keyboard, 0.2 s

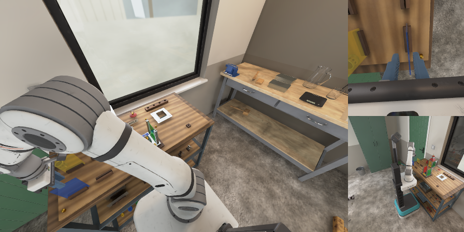R -483 545 157, 0 100 1, 59 0 -80, 25. Base. Camera 707, 0 70 72, 100 0 0

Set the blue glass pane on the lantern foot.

> d2 f17 s3
